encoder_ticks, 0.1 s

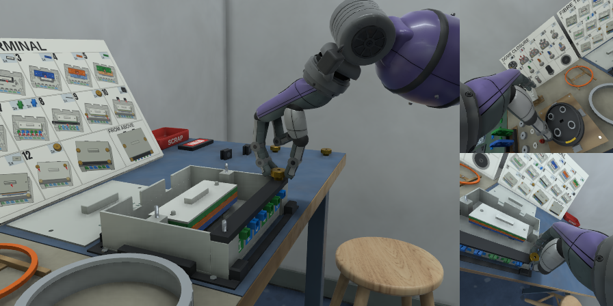R joints 3 24 -24 132 -10 -84 45, 336 -156 70, 0 1 -100, 98 -22 0, 18, tips 14 29 125, 24 62 126, 6 62 126, -10 43 55. L joints 64 91 -57 125 62 -55 43, 412 354 255, 0 0 -100, -100 0 0, 96, tips 15 12 123, 21 -106 124, 4 -106 125, -13 -107 122. Torso joints 510. Base. Camera 156 400 245, 41 -88 -25, -91 -42 -1
2081,2317,1770,3546,1939,1095,2563,18,14,29,125,24,62,126,6,62,126,-10,43,55,2779,3083,1399,3469,2751,1427,2542,96,15,12,123,21,-106,124,4,-106,125,-13,-107,122,510,0,0,2048

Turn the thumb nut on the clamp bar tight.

2089,2408,1774,3547,2076,1183,2464,21,15,27,124,24,64,125,6,63,126,-10,43,56,2779,3082,1399,3469,2751,1426,2542,96,15,12,123,21,-106,124,4,-106,125,-13,-107,122,510,0,0,2048
